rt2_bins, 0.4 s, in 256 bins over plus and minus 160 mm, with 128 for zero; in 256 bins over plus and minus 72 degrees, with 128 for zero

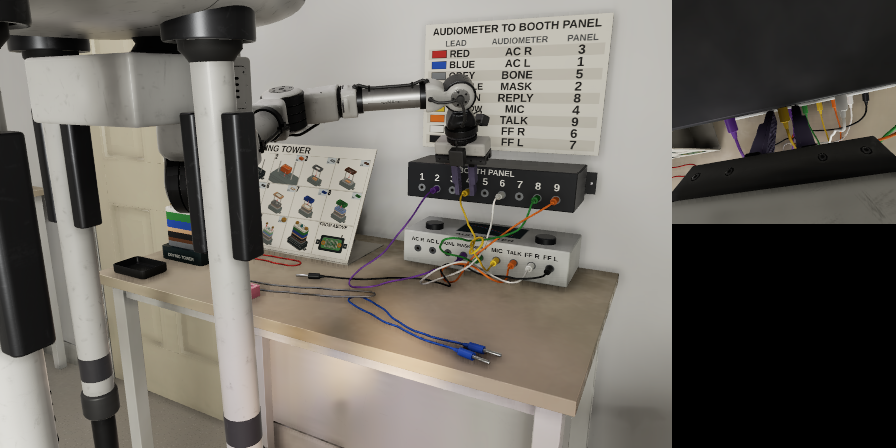R 828 -211 195, 31 -1 -95, 0 -100 1, 23. Base. Camera -361 -603 438, 82 51 -26, 52 -85 -1

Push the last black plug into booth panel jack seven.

0 100 142 145 128 128 133 187 128 128 128
